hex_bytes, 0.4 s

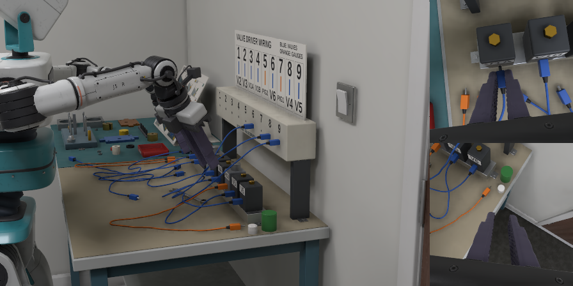R -22 406 1444, 39 86 32, 64 0 -77, 23. L -113 563 2169, 37 92 11, 28 0 -96, 13. Base. Camera 626, 0 24 97, 100 2 0

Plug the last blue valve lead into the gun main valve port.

800800800800800800D2387580082B7FB7F9803FFF800800800
